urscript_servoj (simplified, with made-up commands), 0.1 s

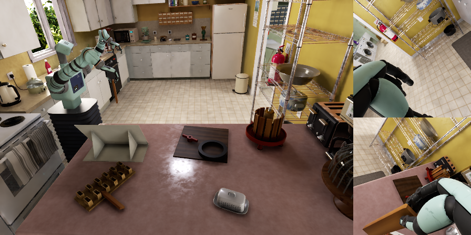R joints 109 68 -73 41 136 -101 14, 589 -410 442, 0 0 -100, 95 30 0, 6, tips 13 31 104, 20 50 104, 5 49 104. L joints 103 100 -48 114 146 -133 104, 358 354 455, 0 0 -100, -96 -29 0, 39, tips 13 -4 105, 13 -75 105, 5 -36 62. Torso joints 320. Base. Camera 1129 -1627 879, -10 86 -50, 99 9 -5
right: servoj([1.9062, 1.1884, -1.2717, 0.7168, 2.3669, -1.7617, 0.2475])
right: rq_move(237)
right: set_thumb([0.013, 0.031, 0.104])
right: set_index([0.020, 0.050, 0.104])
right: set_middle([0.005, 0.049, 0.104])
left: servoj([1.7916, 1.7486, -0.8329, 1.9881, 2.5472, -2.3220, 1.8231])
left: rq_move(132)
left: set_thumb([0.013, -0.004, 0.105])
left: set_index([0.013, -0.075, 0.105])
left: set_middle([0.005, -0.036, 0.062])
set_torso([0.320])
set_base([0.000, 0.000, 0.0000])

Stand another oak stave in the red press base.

right: servoj([1.9051, 1.1888, -1.2709, 0.7135, 2.3682, -1.7625, 0.2444])
right: rq_move(255)
right: set_thumb([0.014, 0.046, 0.097])
right: set_index([0.019, 0.042, 0.101])
right: set_middle([0.004, 0.043, 0.101])
left: servoj([1.7955, 1.7452, -0.8345, 1.9893, 2.5501, -2.3268, 1.8301])
left: set_middle([0.005, -0.037, 0.062])
set_base([-0.002, 0.042, -0.0016])
